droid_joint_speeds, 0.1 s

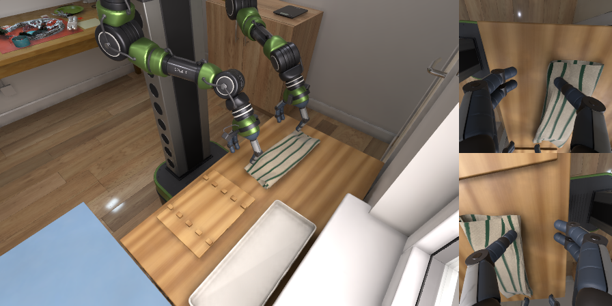R joints -22 -19 104 -20 -49 -148, 386 -127 41, 0 0 -100, -100 2 0, 60, tips 0 -39 146, 12 38 147, -12 38 147. L joints -23 -16 101 -18 -49 -151, 402 113 40, 0 0 -100, 100 -2 0, 60, tips 0 39 146, 12 -38 147, -12 -38 147. Torso joints 718. Base. Camera 733 -570 626, -47 51 -72, 72 69 2

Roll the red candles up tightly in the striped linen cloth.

[-0.06, 0.11, 0.06, 0.00, -0.18, 0.00, 0.21, 0.000, -0.023, 0.000, 0.000, 0.024, 0.001, 0.000, 0.024, 0.001, -0.05, 0.07, 0.09, 0.00, -0.16, 0.00, 0.21, 0.000, 0.024, -0.004, 0.000, -0.023, 0.001, 0.000, -0.024, 0.001, 0.000, 0.000, 0.000, 0.00]
